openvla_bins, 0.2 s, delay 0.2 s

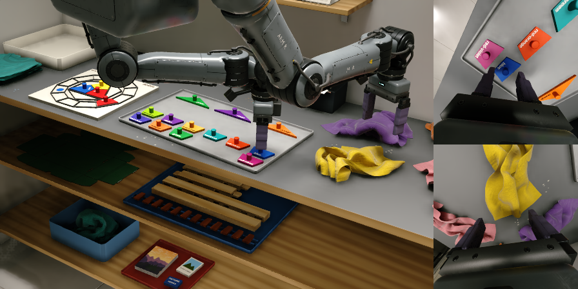R 423 -58 1521, -2 89 46, -54 -40 74, 94. L 119 -12 1586, -1 89 46, 9 -46 88, 47. Base. Camera 768, 2 -89 -46

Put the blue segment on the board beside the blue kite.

128 128 128 128 128 128 255 128 130 129 128 128 128 19 128 128 128
